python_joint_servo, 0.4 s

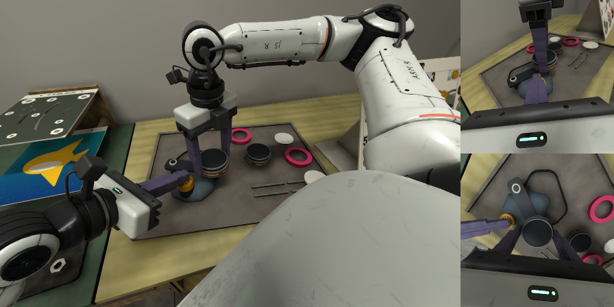R joints 119 57 -107 118 -73 89 -124, 389 -246 92, 1 0 -100, 4 -100 0, 83. L joints 44 15 -54 118 54 -62 0, 397 -160 91, 21 -86 -47, -97 -23 -1, 0. Torso joints 339. Base. Head -44 43. Camera 127 -57 413, 53 -51 -68, -69 -72 0
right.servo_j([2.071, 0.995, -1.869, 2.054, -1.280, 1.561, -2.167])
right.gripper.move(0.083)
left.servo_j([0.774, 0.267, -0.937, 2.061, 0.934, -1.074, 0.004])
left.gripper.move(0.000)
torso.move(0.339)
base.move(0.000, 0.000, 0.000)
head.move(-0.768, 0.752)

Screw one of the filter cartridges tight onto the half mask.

right.servo_j([2.130, 0.979, -1.957, 2.044, -1.257, 1.516, -1.287])
right.gripper.move(0.073)
left.servo_j([0.778, 0.263, -0.951, 2.039, 0.935, -1.096, 0.004])
